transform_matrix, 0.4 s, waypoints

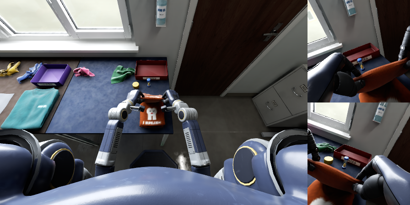R 470 -60 175, 32 39 -86, 94 0 35, 0, tips 15 37 124, 16 53 126, 6 45 63, -10 43 56, -22 42 51. L 471 68 175, 32 -39 -87, -94 0 -34, 0, tips 16 -39 124, 16 -55 126, 7 -45 63, -10 -43 56, -22 -42 51. Base. Head 0 60. Camera 99 0 776, 50 0 -87, 0 -100 0
right matrix: -0.135 0.938 0.319 0.470 0.920 -0.001 0.392 -0.060 0.368 0.346 -0.863 0.175; gripper: 0.000; thumb: 0.015 0.037 0.124; index: 0.016 0.053 0.126; middle: 0.006 0.045 0.063; ring: -0.010 0.043 0.056; little: -0.022 0.042 0.051
left matrix: -0.134 -0.939 0.315 0.471 -0.921 0.001 -0.389 0.068 0.365 -0.343 -0.865 0.175; gripper: 0.000; thumb: 0.016 -0.039 0.124; index: 0.016 -0.055 0.126; middle: 0.007 -0.045 0.063; ring: -0.010 -0.043 0.056; little: -0.022 -0.042 0.051
base: 0.000 0.000 0.000
head: 0.001 1.051

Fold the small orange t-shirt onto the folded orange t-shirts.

right matrix: -0.166 0.909 0.382 0.435 0.920 0.002 0.393 -0.059 0.356 0.416 -0.836 0.141; thumb: 0.021 0.078 0.100; index: 0.027 0.008 0.094; little: -0.021 0.041 0.051
left matrix: -0.163 -0.909 0.384 0.434 -0.921 0.001 -0.389 0.069 0.353 -0.417 -0.838 0.141; thumb: 0.021 -0.079 0.100; index: 0.026 -0.013 0.097; ring: -0.010 -0.042 0.056; little: -0.021 -0.041 0.051
